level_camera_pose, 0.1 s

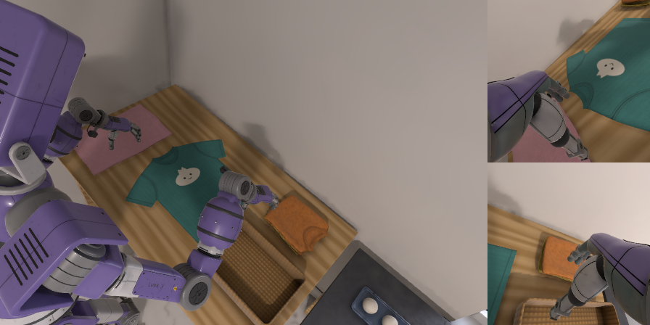R 160 905 547, 1 100 0, 92 -1 40, 86, tips 15 -1 126, 21 97 126, 4 101 126, -12 101 122. L -342 948 816, 0 100 0, -84 0 -54, 89, tips 15 5 125, 21 -99 126, 4 -100 125, -12 -100 122. Base. Camera 1888, 10 77 63, 99 -13 0
R540726387501600500592499540086t500500500i500500500m500500500r500500500 L415737454500600500416500446089t500500500i500500500m500500500r500500500 B500500500

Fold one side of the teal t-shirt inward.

R535727387500600500586500550081t500501500m500497500r500497500 L416738451500600500413500451078t500494501i500504500m500501500r500501500
